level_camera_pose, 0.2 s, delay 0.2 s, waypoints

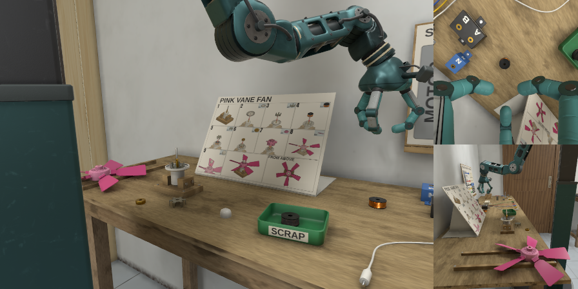R 362 84 603, 0 100 0, -96 0 29, 40, tips 0 -28 136, 24 14 136, -25 14 136. Base. Camera 1035, 0 16 99, 100 3 0
R590521401500600500404500529040t500500500i500500500m500500500 B500500500

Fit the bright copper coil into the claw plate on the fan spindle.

R592522401500600500404500527047t500497500i503502500m497502500
